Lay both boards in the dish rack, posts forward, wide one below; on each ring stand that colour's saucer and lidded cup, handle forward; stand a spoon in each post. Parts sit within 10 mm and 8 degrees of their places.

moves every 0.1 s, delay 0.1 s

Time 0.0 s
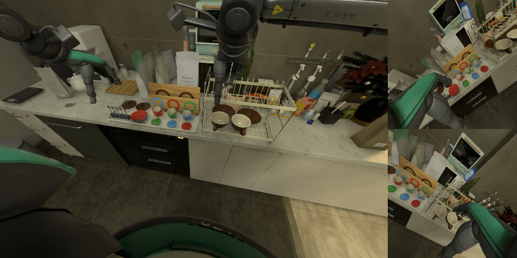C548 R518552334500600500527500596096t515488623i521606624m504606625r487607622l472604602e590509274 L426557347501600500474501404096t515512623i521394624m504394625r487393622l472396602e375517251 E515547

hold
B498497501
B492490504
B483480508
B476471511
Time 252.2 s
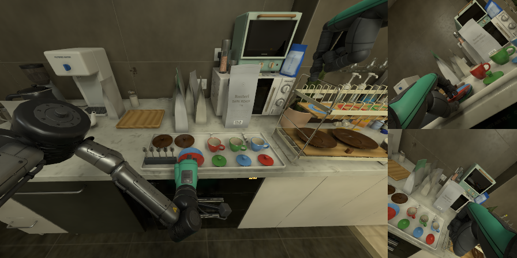C537 R562519318500598517501483598000t521544581i517548625m506544574r490540567l478539560e618533259 L497606331500571570501570429010t515466625i524442626m506441626r490460566l478461559e433538298 E500530

Lt499495500i500506500m500506500
Li500502499m500505499
Lt500494498i499504498m500502498r500500499
Lt501488495i498506497m499503497r500500497l501500498
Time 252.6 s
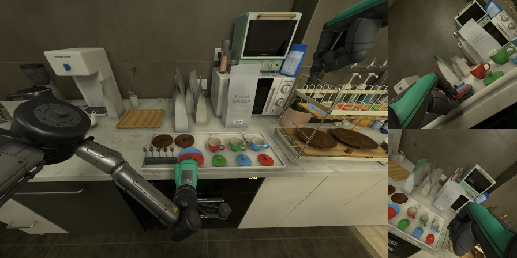C537 R562518318500598517501483598000t521544581i517548625m506544574r490540567l478539560e618533259 L497606331500571570501570429002t515463625i524446626m506447626r490460566l478461559e433538298 E500530

Lt502484494i498508497m499506497
Lt502486495m499506497r500500497l501499497
Lt502486495i498509497m500507497r500500497
Lr500500497l501500498
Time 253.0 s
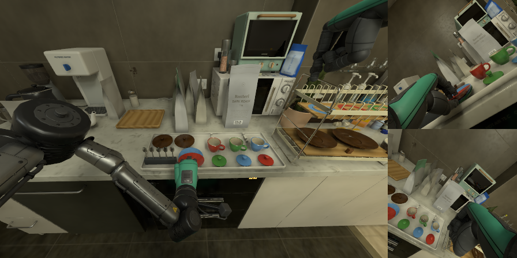C537 R562519318500598517501483598000t521544581i517548625m506544574r490540567l478539560e618533259 L497606331500571570501570429000t515461624i524446626m506447625r490460563l479461557e433538298 E500530

Lm500506497r500500497l500500498
hold
Lr500499497l500500498
hold
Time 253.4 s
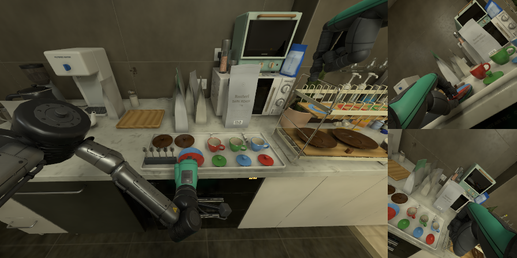C537 R562519318500598517501483598000t521544581i517548625m506544574r490540567l478539560e618533259 L497606331500571570501570429000t516461624i525447626m507447625r490460560l479460554e433538298 E500530

L500498500r500499498l500499498
L500490498
L500480498499501500500
L499468501496504501500r499499499l500499499e483472494
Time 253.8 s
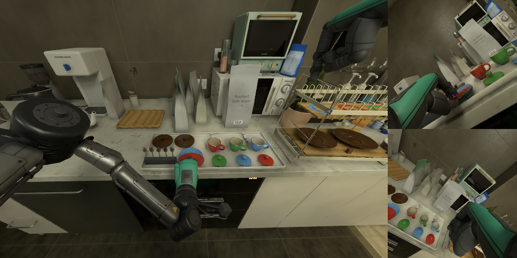C537 R562519318500598517501483598000t521544581i517548625m506544574r490540567l478539560e618533259 L497605331500571570501570429000t516461624i524447626m507447625r490459557l478459552e432537298 E500530

L498458506492507501500e472459488
L500451510489511501500e461451481
L500449513487513502500r500498499e455452473
L498447515487514502500e454459467
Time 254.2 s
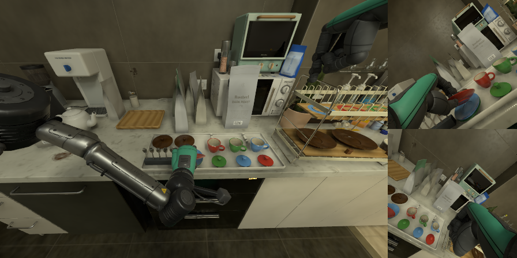C537 R562519319500598517501483598000t521544581i517548625m506544574r490540567l478539560e618533259 L497590332505578563493563423000t515461624i525447626m507446626r490458556l478458551e422523294 E500530

L493446515488515502500e454464461
L484448511490515502500e453472456
L474450506493515502500e453480451
L467454500494514502500e454490449
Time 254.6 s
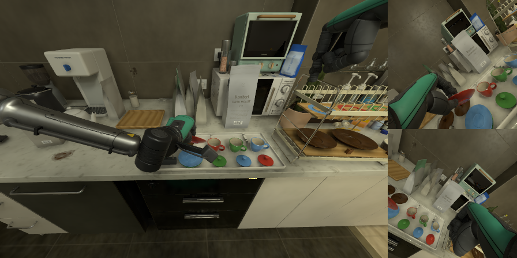C537 R562519319500598517501483598000t521544581i517548625m506544574r490540567l478539560e618533259 L495570337513587547475549416000t515461624i525447626m507446626r490457556l478458551e404508279 E500530

L464456496495514503500e456504451
L463459489496513503500e459517454
L464460483497513502500e464525457
L465461480497513502500e471527462
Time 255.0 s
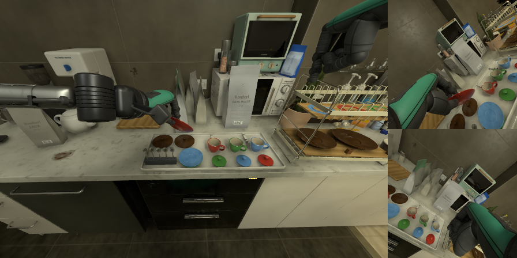C537 R562519319500598517501483598000t521544581i517548625m506544574r490540567l478539560e618533259 L481552336518591538458542420000t515461624i525447626m507446626r490457556l478458551e386509260 E500530

L466461480496513503500e478525469
L465460484495513504500e486518477
L465459488495514504500e493510485
L465458491495514504500e496504490
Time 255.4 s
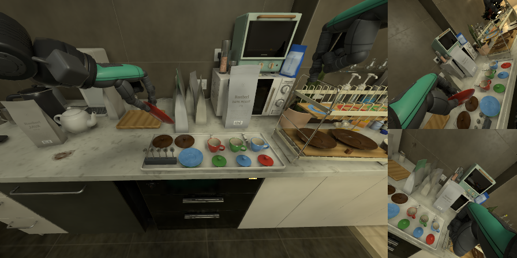C537 R562519319500598517501483598000t521544581i517548625m506544574r490540567l478539560e618533259 L467536328521593531443537427000t515461624i525447626m507446626r490457556l478458551e376519246 E500530

L464457492495514504500e500497496
L465458492494514504500
L467460492495513504500
L473468493496511503500
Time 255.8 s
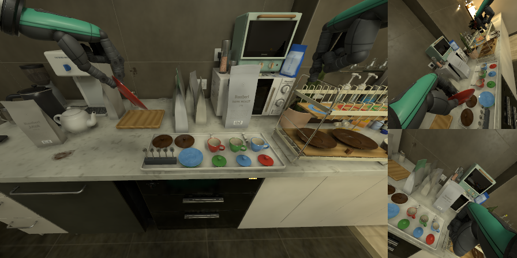C537 R562519319500598517501483598000t521544581i517548625m506544574r490540567l478539560e618533259 L453519324523595521429531437000t515461624i525447626m507446626r490457556l478458551e375519243 E500530

L481477495496508503500
L490488498497505502500
hold
hold
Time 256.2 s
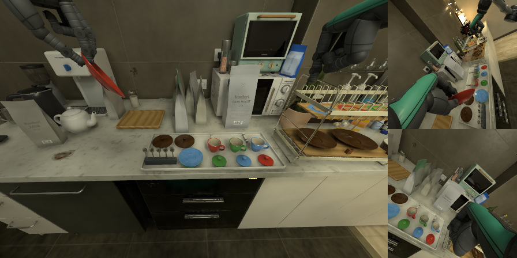C537 R562519319500598517501483598000t521544581i517548625m506544574r490540567l478539560e618533259 L445508321522596515421527445000t515461624i525447626m507446626r490457556l478458551e376516245 E500530

hold
hold
hold
Rt500500508i499509503m500499505
Rt498492529i500528505m499505523
